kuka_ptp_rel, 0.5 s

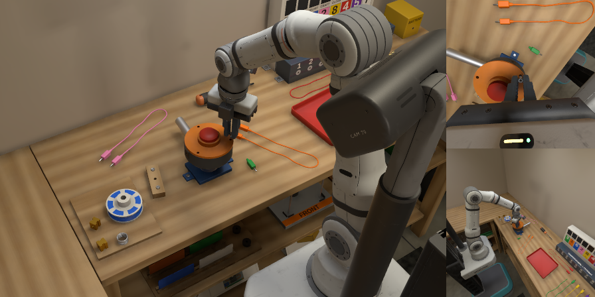R joints -4 11 120 -1 48 -117, 479 28 986, 1 -1 -100, -85 -52 0, 10. Torso joints 469. Base. Camera -334 593 1920, 59 -39 -71, -53 -84 2

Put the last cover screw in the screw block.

PTP_REL {A1 -7.23, A2 0.99, A3 -6.84, A4 0.37, A5 6.34, A6 27.90}
GRIP(0.0)
